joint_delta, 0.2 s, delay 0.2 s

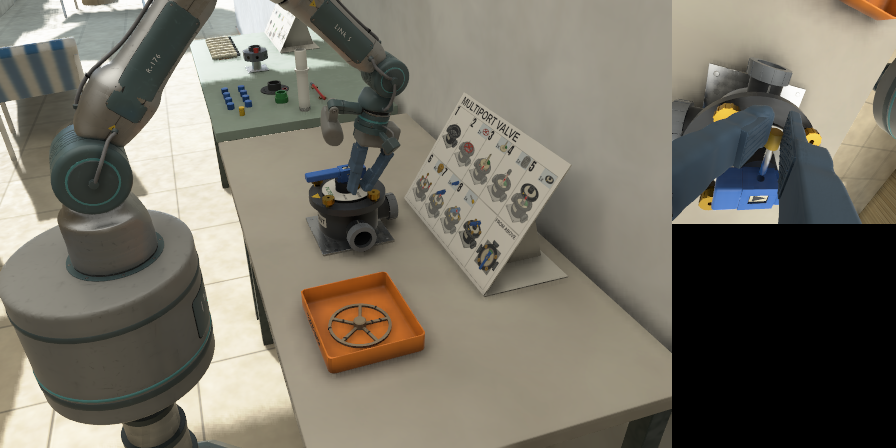R joints -14 36 100 5 59 -87, 509 141 158, -26 1 -96, -96 -14 26, 11. Torso joints 259. Base. Camera 311 -936 749, 12 84 -53, 98 -17 -5

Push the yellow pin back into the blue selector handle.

R494501499502500505497 B500500500
